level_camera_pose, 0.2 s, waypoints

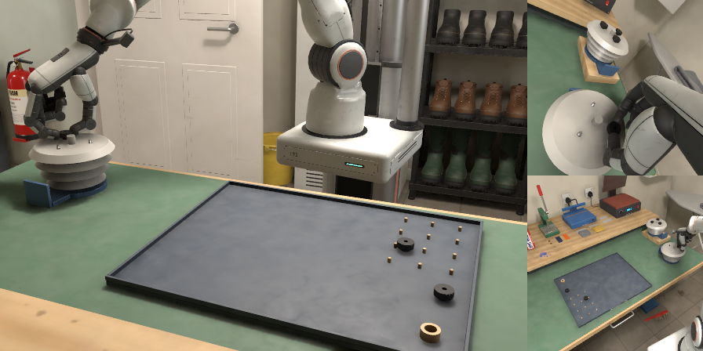R -408 340 1081, -1 100 0, -87 -1 -50, 8, tips 22 45 154, 26 85 157, 9 63 99, -14 58 88, -31 57 80. Base. Camera 1263, 0 36 93, 100 0 0
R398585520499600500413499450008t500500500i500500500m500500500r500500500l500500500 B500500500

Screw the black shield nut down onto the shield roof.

R398585520499600500413499450005t504499500i499501500r500500499
